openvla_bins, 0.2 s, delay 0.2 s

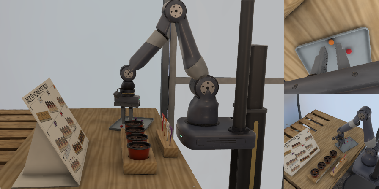R -69 124 1580, -3 98 17, -97 -6 21, 20. Base. Camera 447, 2 -98 -18

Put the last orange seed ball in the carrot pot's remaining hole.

128 128 128 128 128 128 45 128 128 128
